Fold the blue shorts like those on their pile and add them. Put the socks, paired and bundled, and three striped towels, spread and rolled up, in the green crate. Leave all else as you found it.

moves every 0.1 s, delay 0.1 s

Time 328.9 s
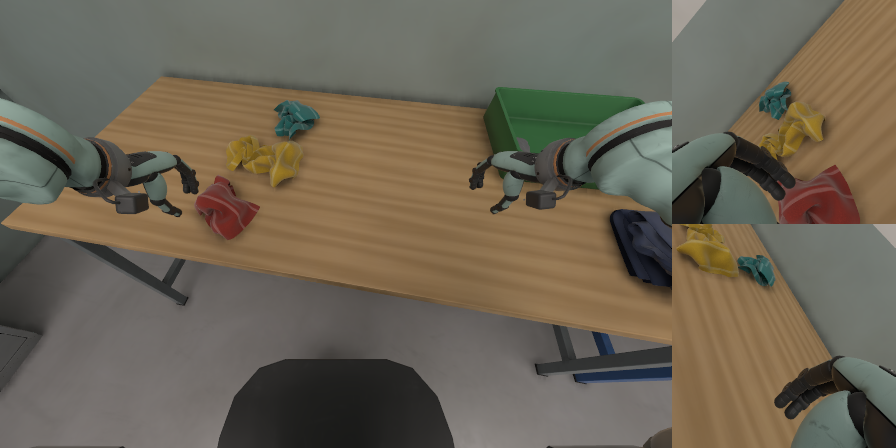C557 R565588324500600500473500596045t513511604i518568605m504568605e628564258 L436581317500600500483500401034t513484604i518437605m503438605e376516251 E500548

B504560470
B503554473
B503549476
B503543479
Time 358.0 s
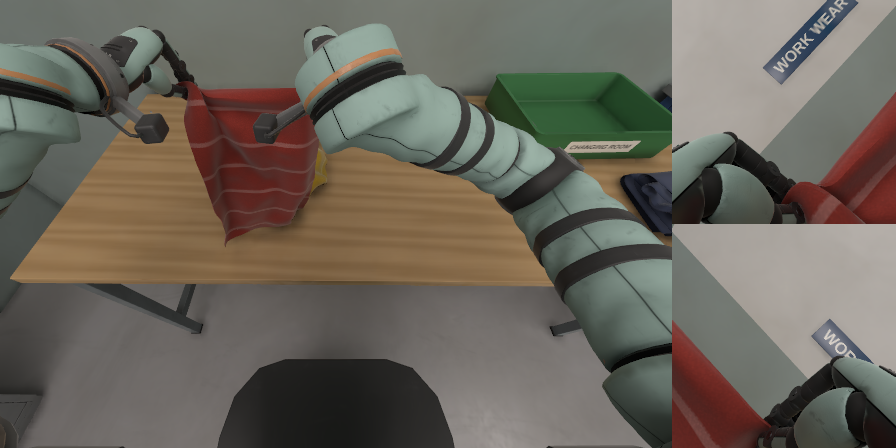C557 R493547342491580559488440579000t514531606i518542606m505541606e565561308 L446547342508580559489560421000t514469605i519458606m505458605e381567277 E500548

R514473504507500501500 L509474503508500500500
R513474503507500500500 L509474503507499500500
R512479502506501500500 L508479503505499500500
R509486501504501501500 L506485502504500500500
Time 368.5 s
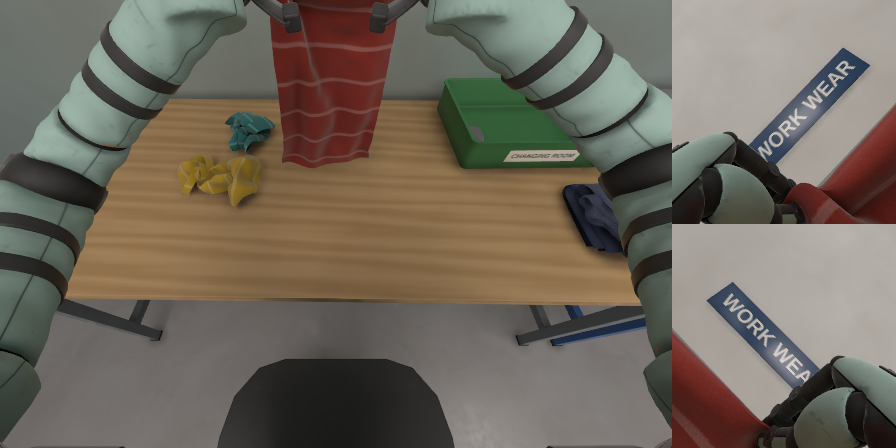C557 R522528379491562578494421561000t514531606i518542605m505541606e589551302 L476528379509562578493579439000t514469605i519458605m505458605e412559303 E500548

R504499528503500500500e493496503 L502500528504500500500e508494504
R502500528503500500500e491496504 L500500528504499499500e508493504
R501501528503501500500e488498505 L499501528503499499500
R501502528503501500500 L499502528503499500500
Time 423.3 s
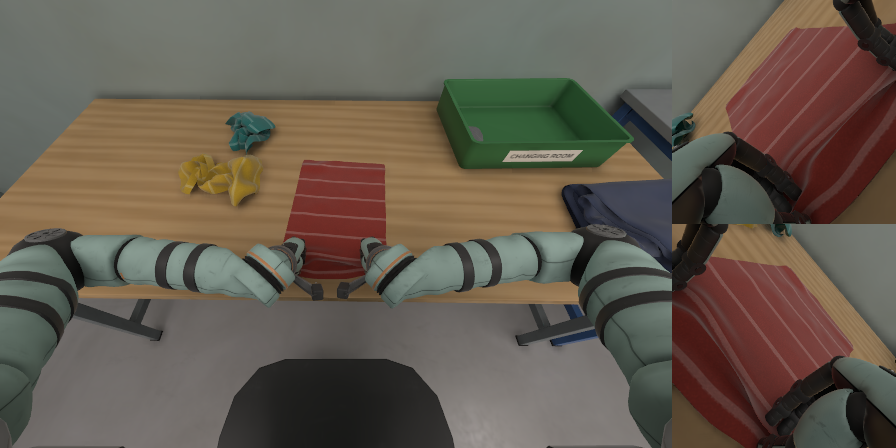C557 R516631310500600500494500600007t512527605i518547606m504547606e592583292 L478631310500600500489500401007t512472605i518451606m503454606e401582289 E500548

Rt500502499i500492498m500493499 Lt500492499i500508498m500506499
Rt501506498i499496499m500497499 Lt500495499i500505499m500502499
Rt501517495i498492497m500496497 Lt501487496i499508497m501504498
R500501498t502526492i498488495m501494496 Lt502479491i498513494m501507496
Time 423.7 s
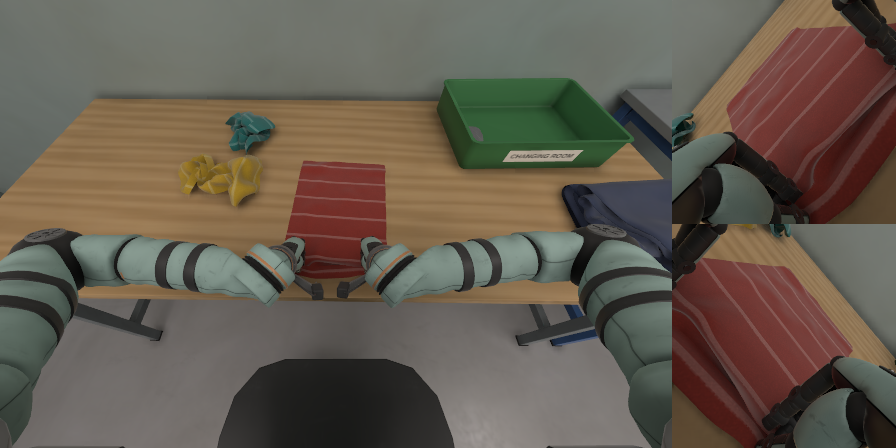C557 R516631310500600500494500600005t512526606i519543606m503544606e592583291 L478631310500600500489500401000t512470606i518456606m503459606e401582289 E500548

Rt503531488i498484492m501492495 L500501499t503473488i498517492m501509495
Rt502526489i498485493
Rt502526489m501492496 Lt503474489
Ri497484492
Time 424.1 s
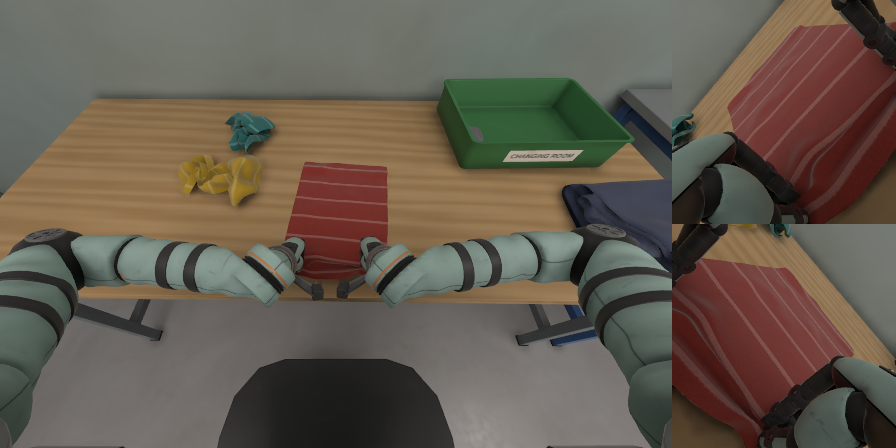C557 R515631310500600500494500600000t513532605i519543606m503544605e592583291 L478631310500600500489500401000t513469605i517457606m504459606e401582289 E500548

hold
R501501499
hold
L500502499
hold
L500501499
hold
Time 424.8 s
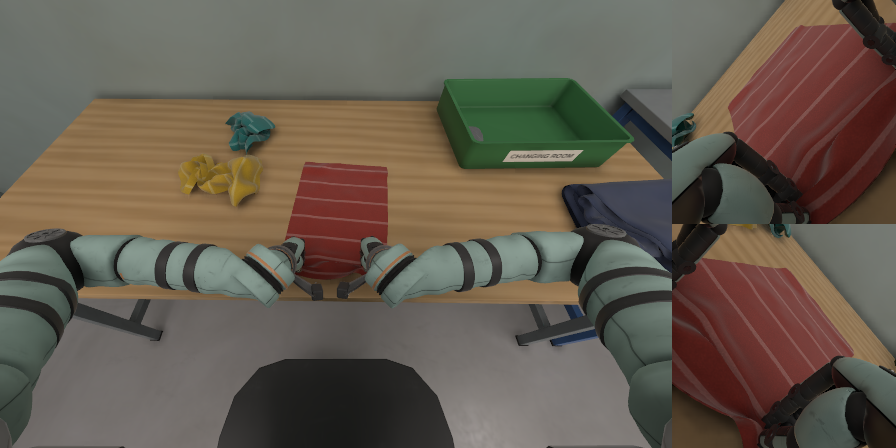C557 R516631310500600500494500600000t514533605i519543606m504544605e592583291 L478631310500600500489500401000t514468605i518457606m504459606e401582289 E500548

R500502499
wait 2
R501498499498499499500 L501498500498500501500
R501495500496499499500 L501495500496500501500
R501491502493500500500 L500491502494500501500
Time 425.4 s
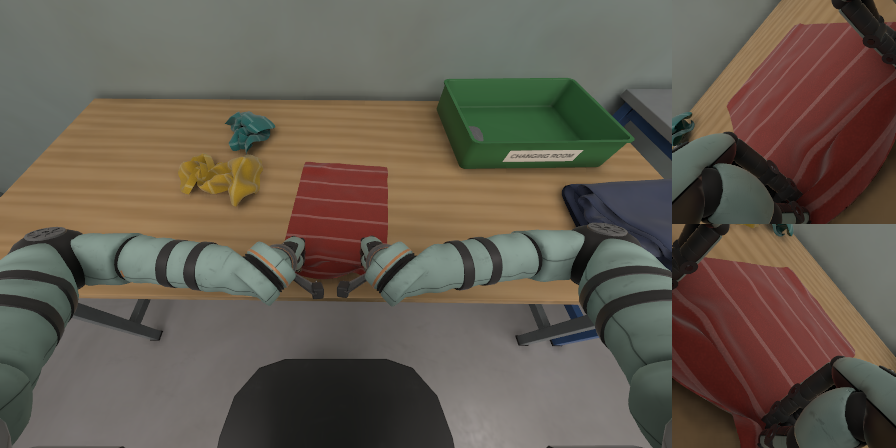C557 R516630310501600498493502600000t514533605i519543606m504543605e592583292 L478630310500600498489498401000t514468605i518457606m504459606e401582289 E500548

R501487503491500499500 L500487503491500501500
R501488503489500499500 L500488504489500501500
R500490505488500499500 L500489506488500502500
R500491506488500499500 L500491507488500502500
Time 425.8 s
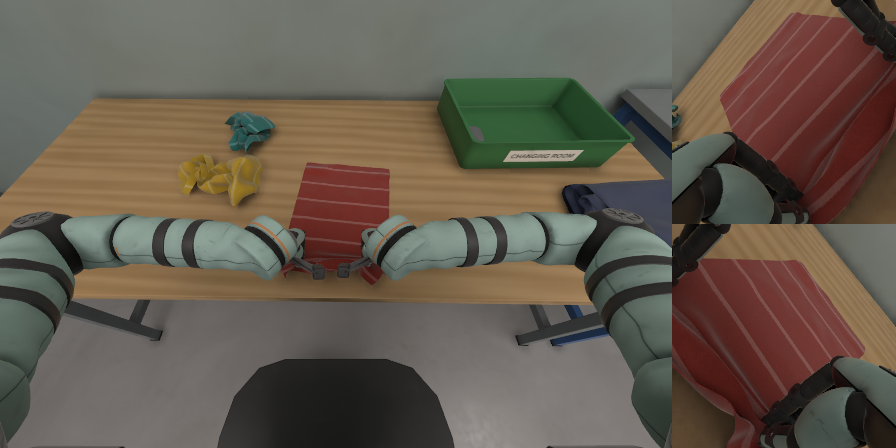C557 R516626311502599483493517598000t514534605i519543606m504543605e592577294 L478626311498599484490483402000t514468605i518457606m504459606e401577292 E500548

R501492507488500499500 L500492507488500501500
R501493508487500499500 L500493507487499501500
R500494508487500499500 L499494508487500502500
R500495509488500499500 L499496509487500501500
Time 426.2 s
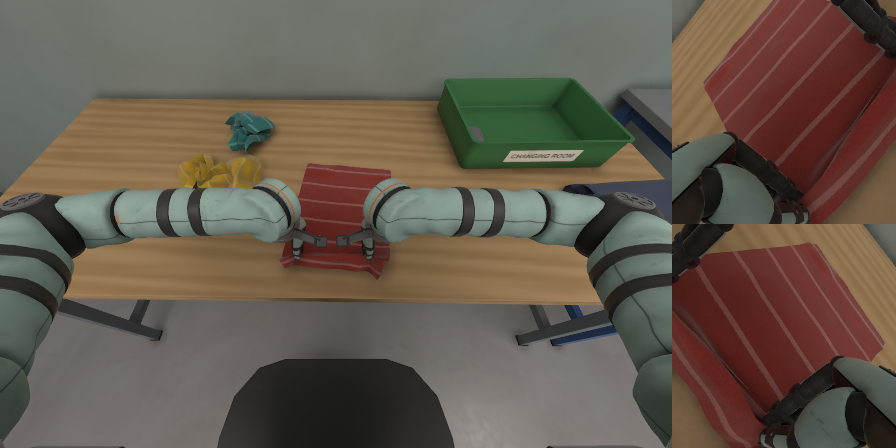C557 R516623314503593464493536593000t514534605i519543606m504543605e591572297 L478623314496593465491464407000t514468605i518456606m504459606e403571295 E500548

R500497509488500499500 L500497509488500501500
R500498509487500499500 L500498509488500501500
R500499510487500499500 L500499510488500501500
R500500511488500499500 L500500510488500501500
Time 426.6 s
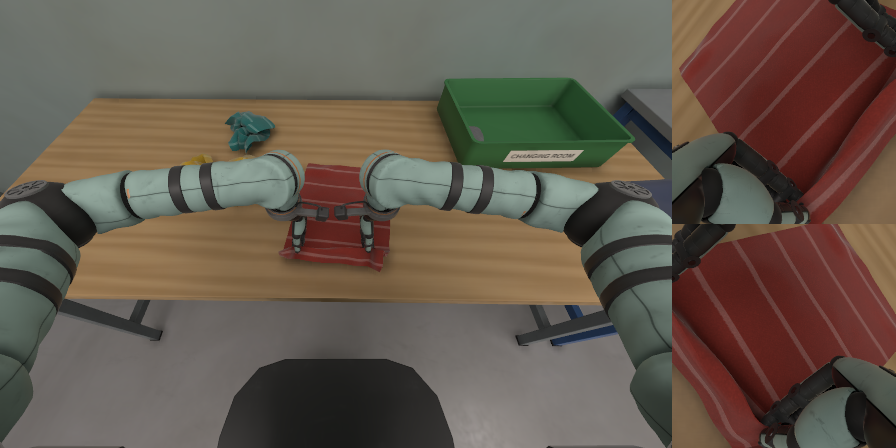C557 R516622318504584447494554584000t514534605i519543606m504543605e588569299 L478622318494585447491447416000t514467605i518456606m504459606e406568298 E500548

R500501510488500500500 L500501510488500502500
R501502511488500500500 L500502511488500502500
R500503511489500499500 L500502511488500501500
R500502508491500499500 L500502509491500501500
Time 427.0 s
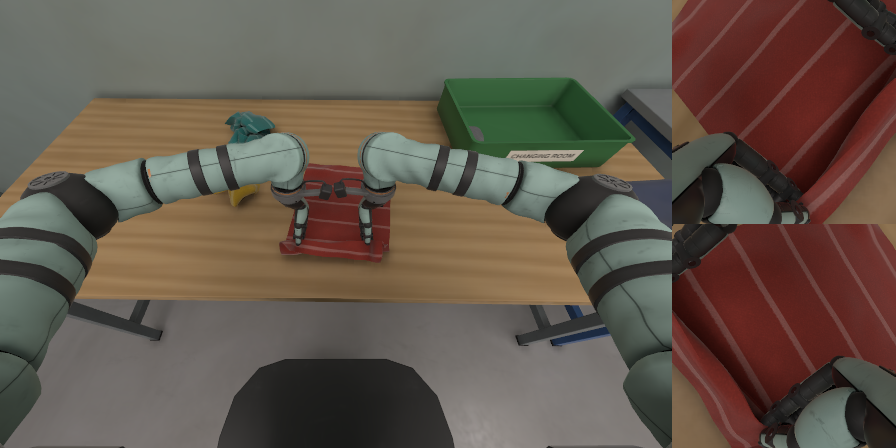C557 R516623323505573431494569572000t514534605i519543606m504543605e583569301 L478623323492573432493431428000t514467605i518456606m504459606e412567301 E500548

R500501505494500499500 L500501505494500501500
R501500502497500499500 L500500502
hold
hold
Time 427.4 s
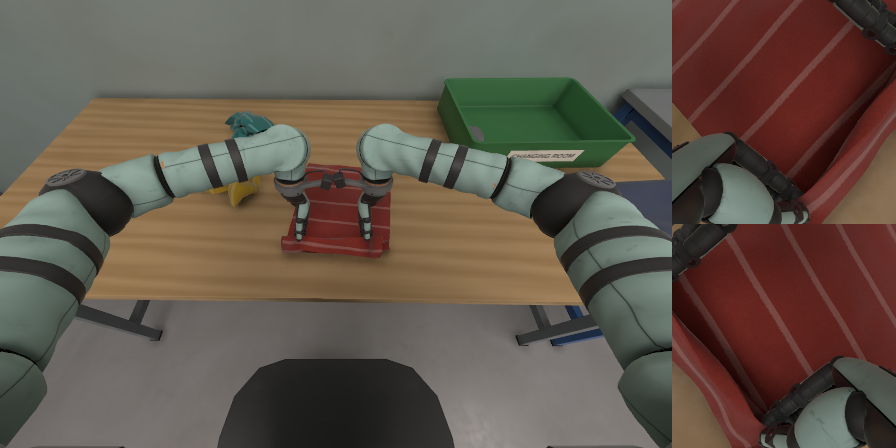C557 R516624325505566425495575566000t514534605i519543606m504543605e579569303 L478624325492567426493426434000t514467605i518456606m504459605e416567302 E500548

R500499499501500499500
hold
hold
R501497500 L500497501
R502496501501501500500 L501495504501501500500
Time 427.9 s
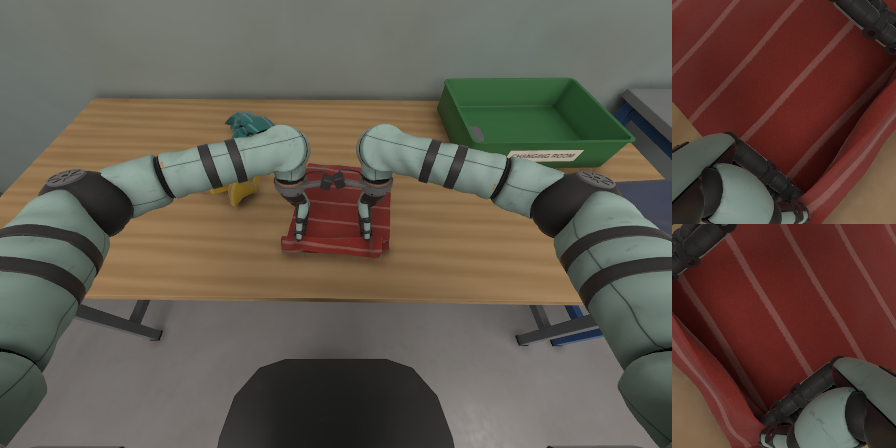C557 R516624325505567426495574567000t514534605i519543606m504543605e579569303 L478624325492567426493426433000t514467605i518456606m504459605e416568302 E500548

R502495502503502501500 L501494506502502498500
R503494503503503502500 L501494507502503497500
R503494504503503502500 L501495508502503497500
R503495505503503503500 L502495509503503497500
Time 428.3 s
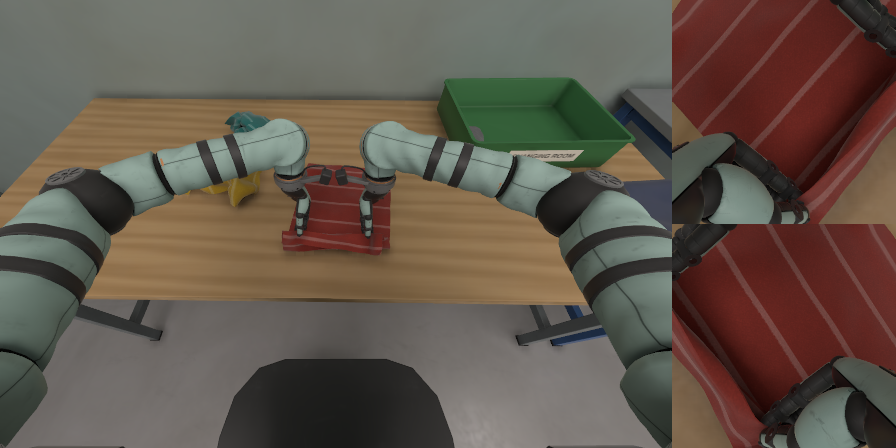C557 R517622326502569428496572569000t514534605i519543606m504543605e581568302 L478622328492569428489428432000t514467605i518456606m504459605e417567303 E500548

R503496504503503503500 L502495509503503497500
R503496504504503503500 L502496509503503497500
R503497505504503503500 L502497509503503497500
R504497505503503502500 L502497509503502497500
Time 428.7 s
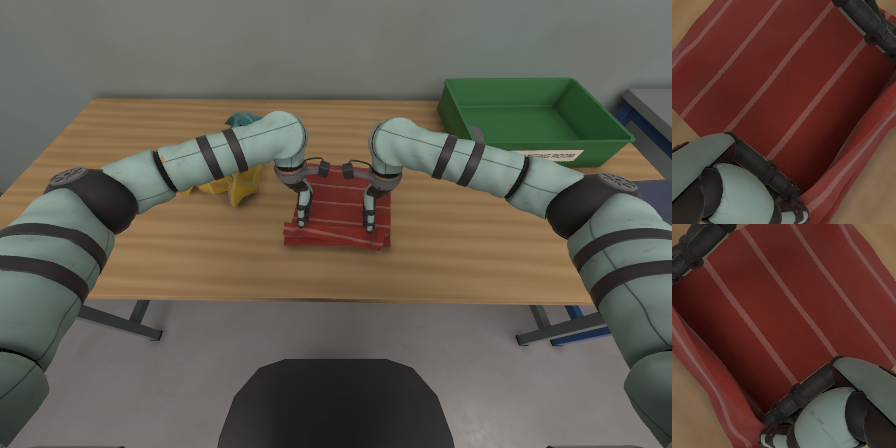C557 R518621329495573432496568573000t514534605i519543606m504543605e584568301 L479621332492572431483431430000t514467605i518456606m504459605e418567303 E500548

R503498505503503502500 L502498509502502497500
R503499505 L502499509502501498500
R503500505501501500500 L502499509502501499500
R502500505501500500500 L502500509
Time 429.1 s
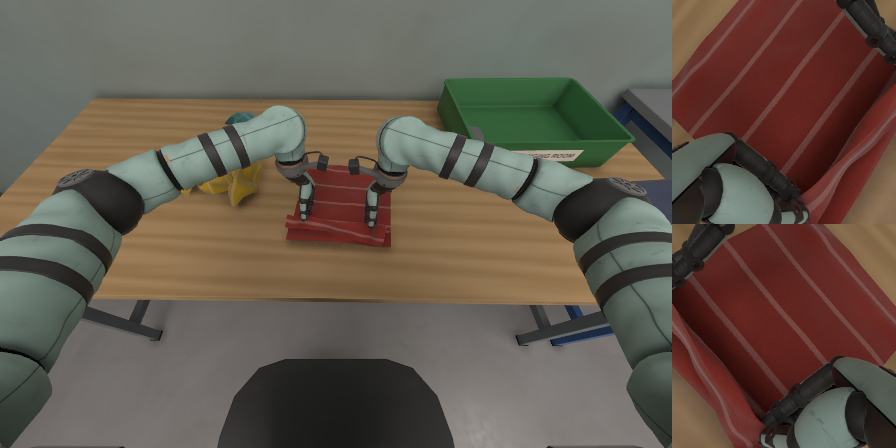C557 R519621332491575435497565576000t514534605i519543606m504543605e586569300 L481621337493575434478434428000t514467605i518456606m504459605e420568303 E500548

R502501505502500500500 L502501509501500499500
R503502505 L502501509502499499500
R502502505501500500500 L502502508
R502503505502500500500 L501503508502500500500
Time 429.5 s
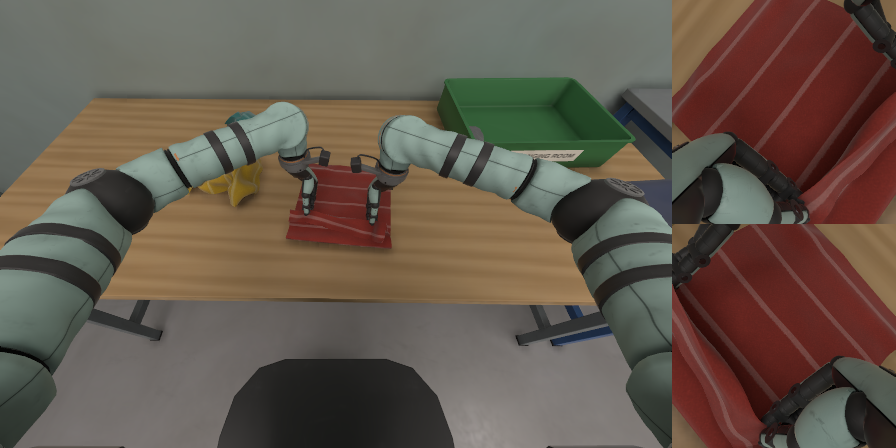C557 R520622335490576436497564577000t514534605i519543606m504543605e585569300 L482622342493576435477435427000t514467605i518456606m504459605e423569304 E500548

R502505504503500500500 L501505507503500500500
R501506503504500500500e499510497 L501506505505500499500
R500507502505500500500 L500507503505499499500
R500508501505501500500 L499508501505499499500
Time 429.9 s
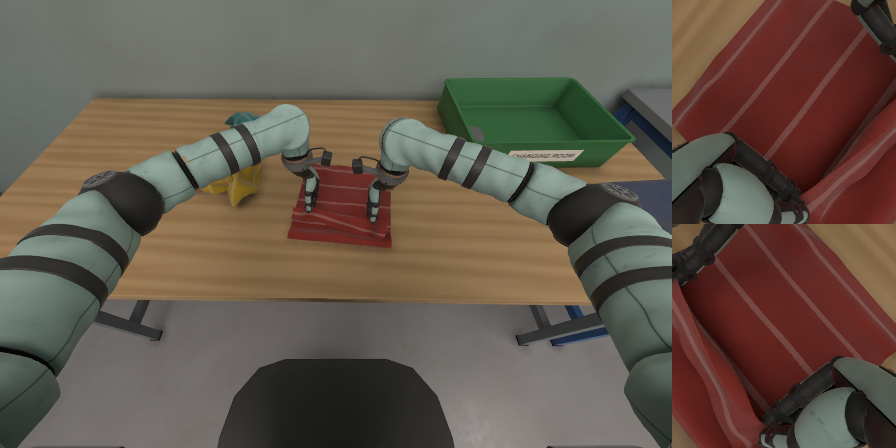C557 R520625337490579439497561579000t514534605i519543606m504543605e585572299 L483625345494578438477439424000t514467605i518456606m504459605e425570304 E500548

R500506500504501500500 L499506500504500499500
R500504499503500499500 L499504499503500499500
hold
R501500498501500500500
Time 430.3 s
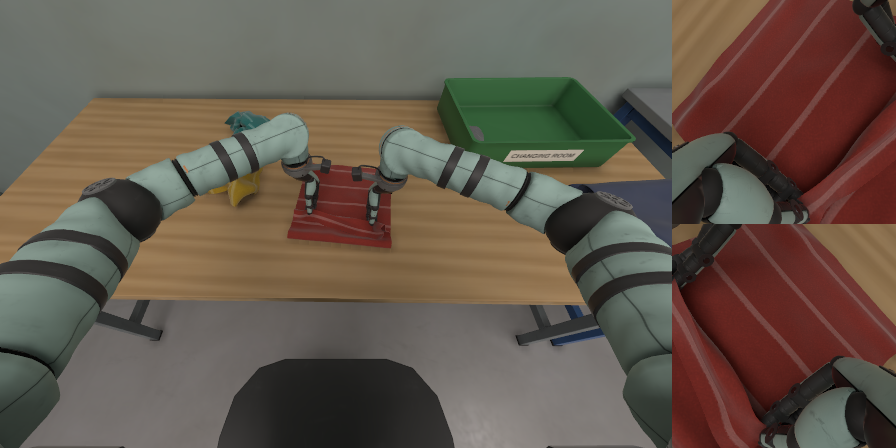C557 R520628338490582444498556583000t514534605i519543606m504543605e586574298 L482628346495582443477443421000t514467605i518456606m504459605e423572303 E500548

hold
R500498499
hold
R500496498 L499497498e502504499
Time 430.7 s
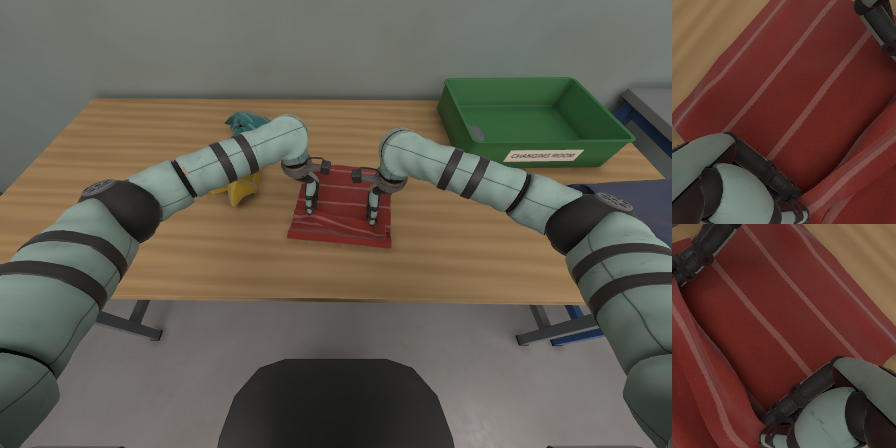C557 R520628338490583445498556583000t514534605i519543606m504543605e586574298 L482628346496582443477444421000t514467605i518456606m504459605e423573303 E500548

R500494497 L499495497
R500492495499500500500 L499493495
R500491494498500501500 L499491494499500500500
R499491494 L499491492
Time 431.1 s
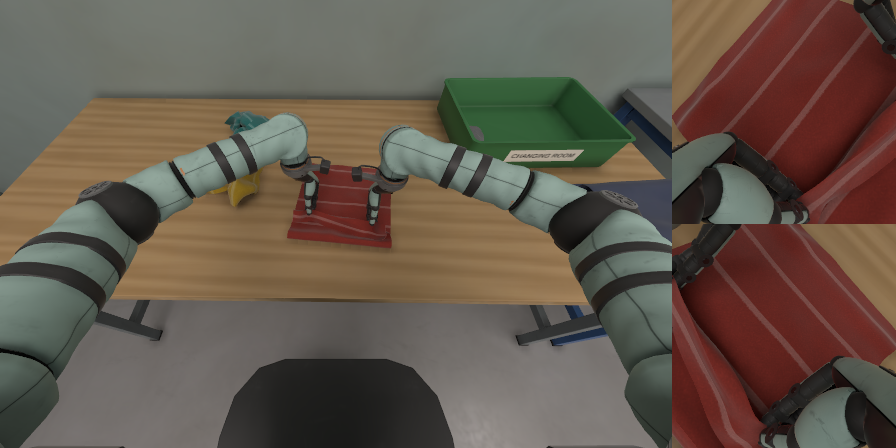C557 R520627337490582444498556583000t514534605i519543606m504543605e586573298 L482627345496582443477444421000t514467605i518456606m504459605e422573302 E500548

R499493493 L499492491499500500500
R499495492499500500500 L498495491
R499497491 L498497490499501500500
R499498491 L498498489
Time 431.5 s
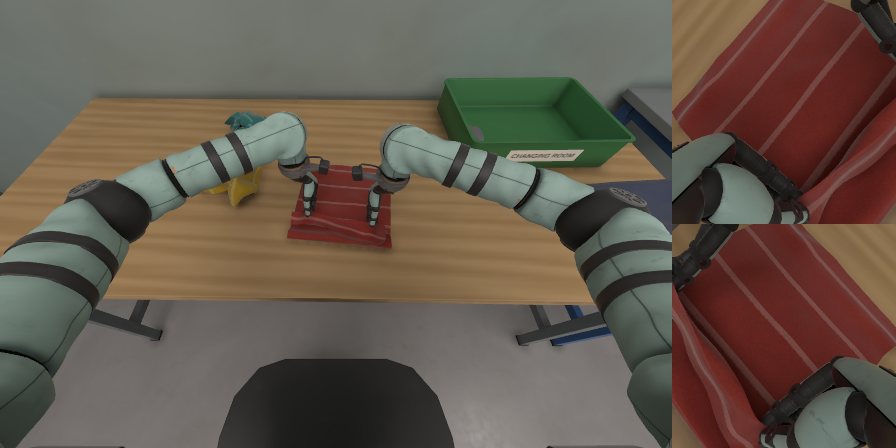C557 R520624334489581443498557582000t514534605i519543606m504543605e588572298 L482624341495581442477443421000t514467605i518456606m504459605e420572302 E500548

R499499492 L498498489
R499499492 L499498489
R499499491 L499499489
R499500492 L498500490
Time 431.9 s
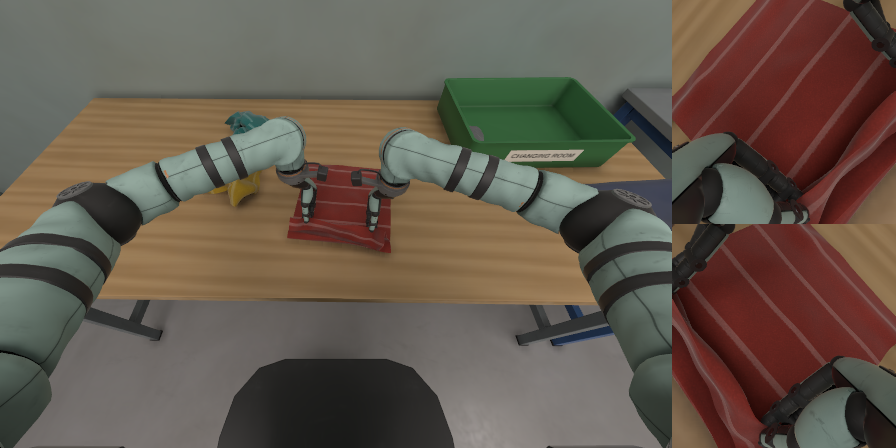C557 R519624331489581443498558582000t514534605i519543606m504543605e589572298 L481624337495581442476442422000t514467605i518456606m504459605e417572301 E500548

R500501493 L498502491501499500500
R500504494501500500500 L499505493
R499506495 L499506495
R500505497 L500505496
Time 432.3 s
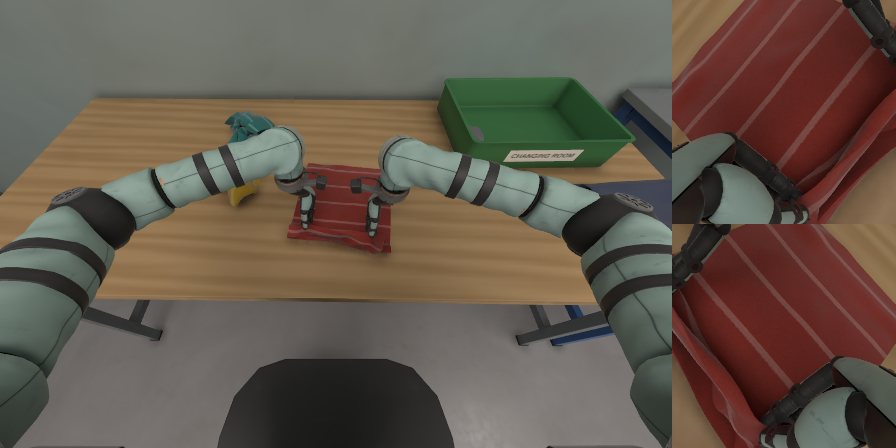C557 R519626328489582443498557582000t514534605i519543606m504543605e590573297 L481626334496582442477443421000t514467605i518456606m504459605e415573300 E500548

R500503498 L500503497501500499500
R500501498501500500500
L499499499
hold
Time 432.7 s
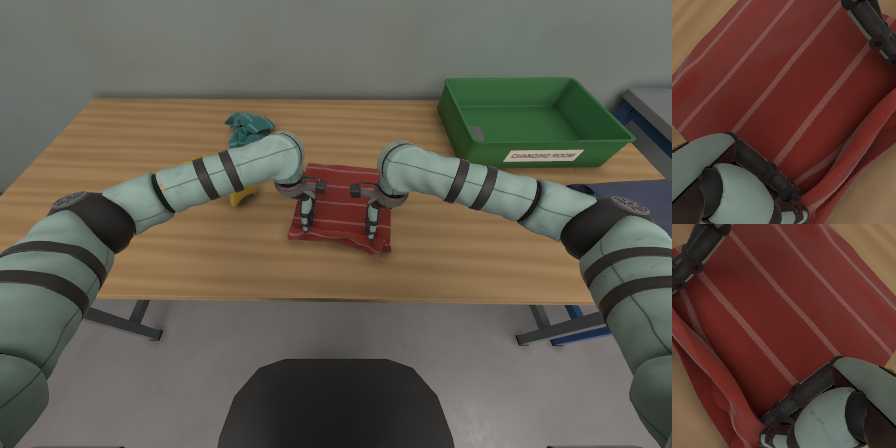C557 R519628327489582444498556583000t514534605i519543606m504543605e590574296 L481628333496582443477444421000t514466605i518456606m504459605e414575299 E500548

hold
R500496499 L500495498
R500492498501500500500 L500491497501500501500
R500488496502500500500 L499488496502500501500
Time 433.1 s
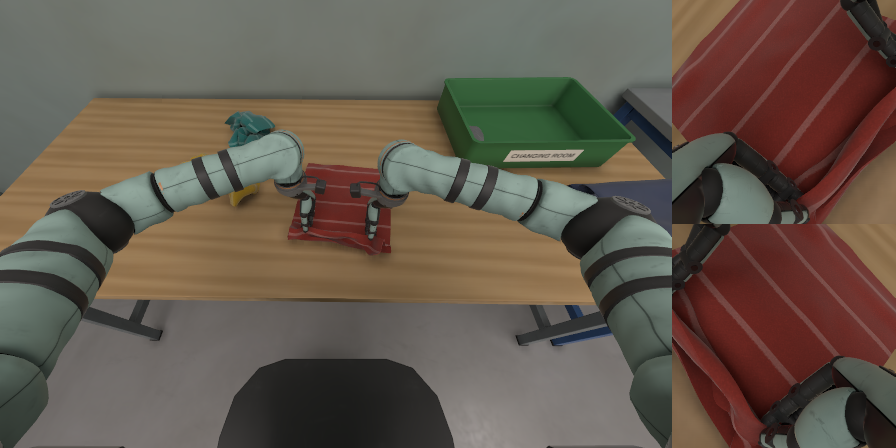C557 R519627327489582444498556583000t514534605i519543606m504543605e590574296 L481627333496582443477444420000t514466605i518456606m504459605e414574299 E500548

R500485494502500499500 L499486494502500500500
R499487492503500499500 L499486491503500500500
R499490490503499499500 L498489489503500500500
R499494489503499499500 L498494486503499500500
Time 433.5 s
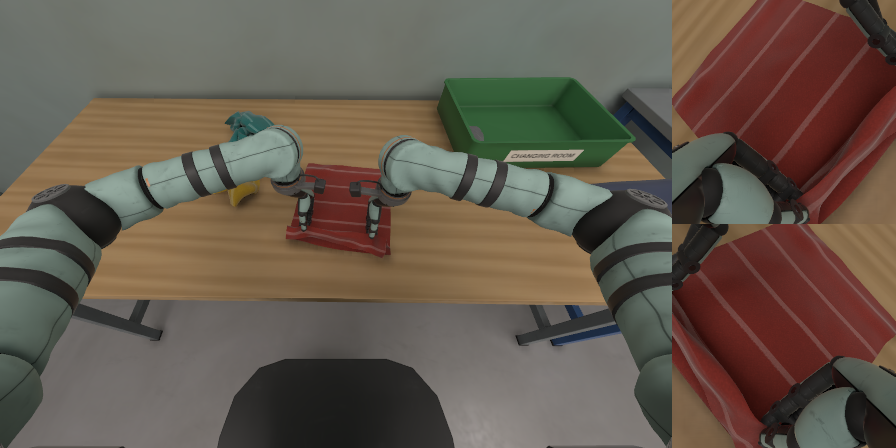C557 R519622325490585448499552585000t514534605i519543606m504543605e592571297 L480622330496585447477447418000t514466605i518456606m504459605e411571299 E500548

R498497489502499499500 L497498484502498501500
R498499488501498499500 L497499484502498500500
R498499488502498500500 L497499484502498500500
R498499489502499500500 L497499484
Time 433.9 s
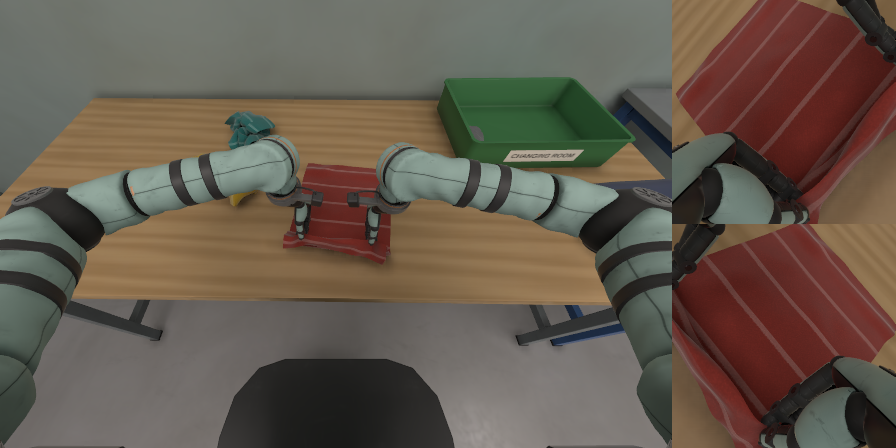C557 R518621320492586450497550587000t514534605i519543606m504543605e593570296 L479621324497587450479451415000t514466605i518456606m504459605e407570298 E500548

R498499488501499499500 L498499484501499500500
R498499488501498499500e500505498 L498499484502498500500
R499499488502498500500 L498499484
R499499487503499500500 L498499484502499500500
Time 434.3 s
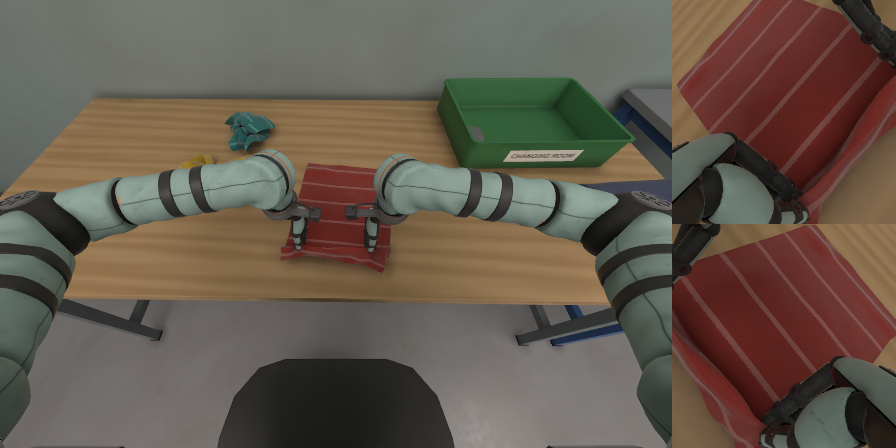C557 R517622316494588452496547588000t514534605i519543606m504543605e593571296 L479622317498588452482453414000t514467605i518456606m504460605e404570296 E500548

R499501486503500499500 L498500484503499500500e495506495
R499502487503500499500 L498502484503499500500
R499503487503500499500 L499504484503500501500
R499505486503500499500 L499505485503500501500
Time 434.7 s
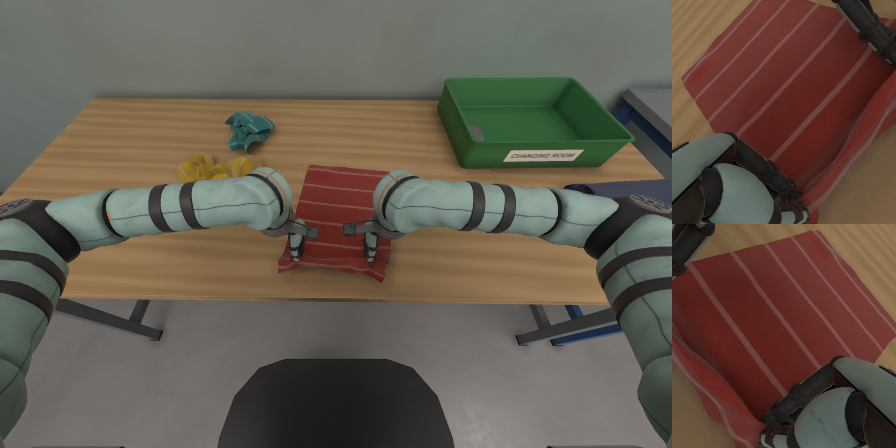C557 R517622311495590456496544590000t514534605i519543606m504543605e594572295 L478622311499590456483456412000t514467605i518456606m504460605e401572294 E500548

R499506486504500500500 L499506486504500500500
R500507488505500500500 L499507487506500500500
R500507490507500499500 L499507489507500500500
R500506493510499499500 L499506492510501500500
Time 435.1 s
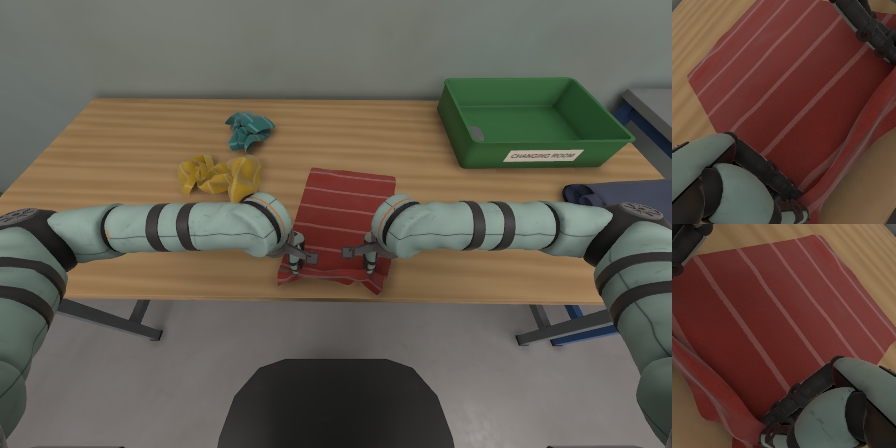C557 R516626306495593463496537593000t514534605i519543606m504543605e594574294 L478626305498593463483464408000t514467605i518456606m504460605e400575292 E500548

R500505495512499499500 L499505495512501499500
R499504495513499499500 L500504495513501499500
R500504495513499498500 L500504496513502500500
R500503497510499499500 L500503497510501500500
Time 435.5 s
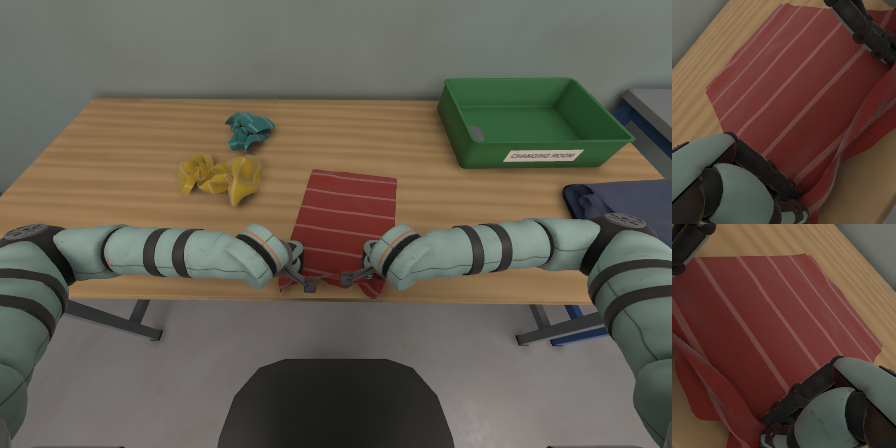C557 R516629304497598481495519598000t514534605i519543606m504543605e594578293 L478629304499598481481481404000t514467605i518457606m504460605e399579289 E500548

R500501498507499499500 L499501498507500499500
L500500499
R500500499501500500500
hold
